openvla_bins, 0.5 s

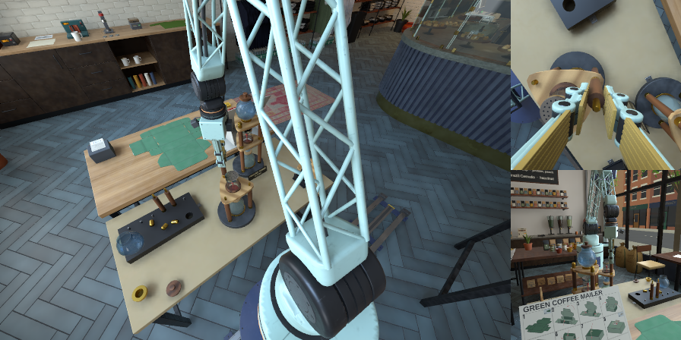R -149 -44 839, -1 66 76, 1 -76 66, 23. Base. Camera 1661, 0 -66 -75

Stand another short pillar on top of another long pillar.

128 128 128 128 128 128 55 128 128 128
